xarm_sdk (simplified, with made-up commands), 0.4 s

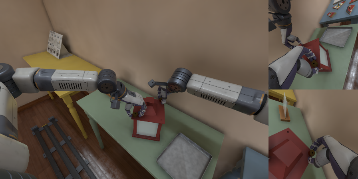R 615 57 971, 0 0 -100, 92 40 0, 28, tips 15 25 124, 24 69 125, 6 68 125, -10 41 63, -22 40 57. L 466 157 971, 0 1 -100, -55 83 0, 29, tips 15 -25 124, 24 -69 125, 6 -69 125, -10 -41 62, -22 -40 57. Base. Camera 130 31 1407, 73 28 -62, 36 -93 0
right.set_servo_cartesian([614.5, 56.5, 970.6, -179.8, 0.0, 113.5])
right.set_gripper_position(251)
right.move_thumb(15.1, 25.2, 124.1)
right.move_index(24.0, 68.7, 125.0)
right.move_middle(6.4, 68.4, 124.6)
right.move_ring(-9.9, 41.2, 62.9)
right.move_little(-22.0, 40.0, 56.9)
left.set_servo_cartesian([466.4, 156.9, 970.5, 179.8, 0.3, -146.4])
left.set_gripper_position(253)
left.move_thumb(15.1, -25.0, 124.4)
left.move_index(23.9, -68.6, 125.3)
left.move_middle(6.4, -68.6, 125.2)
left.move_ring(-10.3, -40.7, 62.4)
left.move_little(-21.9, -39.9, 57.4)
base.move(0.0, 0.0, 0.0)

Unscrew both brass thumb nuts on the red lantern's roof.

right.set_servo_cartesian([614.5, 56.5, 970.6, -180.0, -0.2, 70.8])
right.set_gripper_position(256)
right.move_thumb(15.0, 24.6, 124.1)
right.move_index(24.0, 68.8, 124.9)
right.move_middle(6.4, 68.5, 124.5)
right.move_ring(-9.9, 41.2, 64.9)
right.move_little(-21.0, 39.9, 58.7)
left.set_servo_cartesian([467.0, 157.3, 969.6, 179.9, 0.3, -188.9])
left.set_gripper_position(251)
left.move_thumb(15.2, -25.1, 124.4)
left.move_index(23.8, -68.1, 125.5)
left.move_middle(6.5, -68.8, 125.3)
left.move_ring(-10.3, -40.7, 64.8)
left.move_little(-20.9, -38.9, 59.4)
base.move(0.0, 0.2, 0.0)
